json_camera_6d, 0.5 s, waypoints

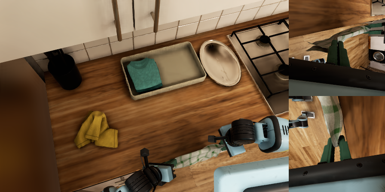R 329 209 936, 0 43 90, -28 -87 41, 12. L 112 261 879, 62 -12 77, 76 -13 -64, 2. Base. Camera 1944, 1 -42 -91
{"right": {"position": [0.329, 0.209, 0.936], "rotation": [-0.959, 0.256, -0.124, -0.284, -0.867, 0.410], "gripper": 0.012}, "left": {"position": [0.112, 0.261, 0.879], "rotation": [-0.180, -0.984, -0.007, 0.761, -0.135, -0.635], "gripper": 0.002}, "base": [0.000, 0.000, 0.000]}

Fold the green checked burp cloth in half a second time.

{"right": {"position": [0.329, 0.216, 0.953], "rotation": [-0.959, 0.256, -0.124, -0.284, -0.867, 0.410], "gripper": 0.007}, "left": {"position": [0.111, 0.274, 0.911], "rotation": [-0.219, -0.970, 0.108, 0.726, -0.236, -0.646], "gripper": 0.000}, "base": [0.000, 0.000, 0.000]}
